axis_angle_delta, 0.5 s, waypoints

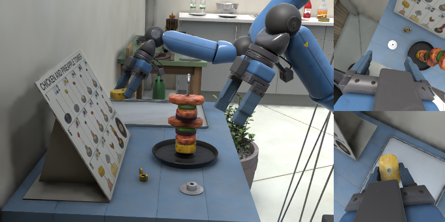R 713 -230 98, 50 30 -81, 50 -86 0, 54. L 504 325 199, 46 5 -88, 10 -100 0, 94. Base. Camera 778 1197 474, -14 -94 -30, -99 14 3

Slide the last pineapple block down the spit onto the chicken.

right position: -6.8 15.8 10.3; rotation: 0.00 0.00 1.00 22.0; gripper: 5.2
left position: -0.1 0.0 0.0
base: 0.0 0.0 0.0
